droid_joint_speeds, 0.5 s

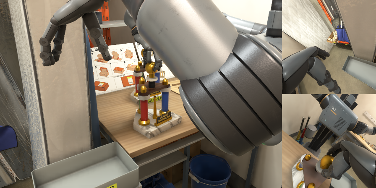R joints 98 28 -66 69 135 -112 -100, 492 39 271, 0 1 -100, -99 10 0, 49, tips 17 15 124, 26 79 125, 6 80 125, -13 41 64. L joints 100 147 -60 123 -83 100 -132, 291 441 408, 0 -1 -100, -64 -77 1, 96, tips 17 13 122, 29 -106 123, 6 -107 125, -18 -107 121. Torso joints 603. Base. Camera -162 645 509, 71 -59 -38, -65 -76 -3

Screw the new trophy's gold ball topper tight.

[-0.05, 0.63, -0.14, 0.72, 0.04, 1.11, 1.30, 0.65, -0.002, 0.002, -0.002, 0.000, -0.005, -0.002, 0.000, -0.003, -0.001, 0.000, 0.000, -0.009, 0.00, 0.00, 0.00, 0.00, 0.00, 0.00, 0.00, 0.00, 0.000, 0.000, 0.000, 0.000, 0.000, 0.000, 0.000, 0.000, 0.000, 0.000, 0.000, 0.000, 0.000, 0.000, 0.000, 0.000]
